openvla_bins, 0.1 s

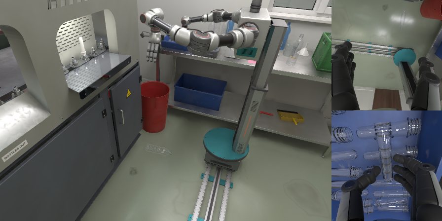R 192 -721 2268, -1 81 59, -36 54 -76, 24, tips 0 -21 145, 23 21 146, 0 20 146, -23 21 146. L -64 -350 1344, -3 80 59, 30 -56 77, 126, tips 0 76 145, 23 -74 147, 0 -74 147, -23 -74 147. Base. Camera 1712, 3 -80 -59

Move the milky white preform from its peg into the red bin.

128 128 128 128 128 128 60 128 128 128 128 128 128 128 129 128 128 128 128 128 128 128 128 128 128 255 128 128 128 128 128 128 128 128 128 128 128 128 128 128 128
